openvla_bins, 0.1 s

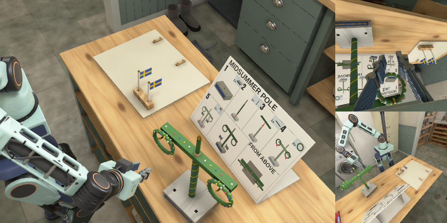R -80 170 1079, 31 -2 95, -88 -40 27, 27. Base. Camera 1168, 1 -62 -79

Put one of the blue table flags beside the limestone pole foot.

121 116 142 120 120 124 48 128 128 128
